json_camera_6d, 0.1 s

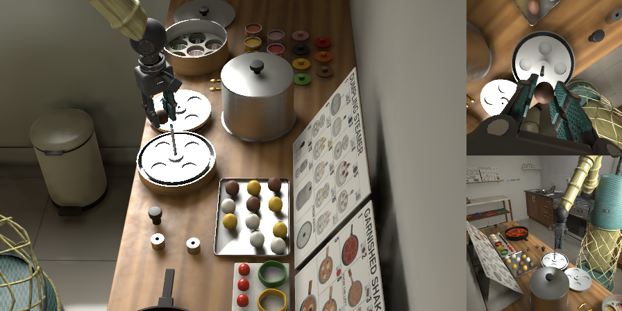R -181 -104 1798, 6 72 69, -85 40 -35, 34. Camera 1348, -5 -72 -70
{"arm": {"position": [-0.181, -0.104, 1.798], "rotation": [0.528, 0.565, -0.634, -0.847, 0.404, -0.346], "gripper": 0.034}}

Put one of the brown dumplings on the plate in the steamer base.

{"arm": {"position": [-0.189, -0.093, 1.831], "rotation": [0.544, 0.567, -0.619, -0.838, 0.411, -0.360], "gripper": 0.033}}
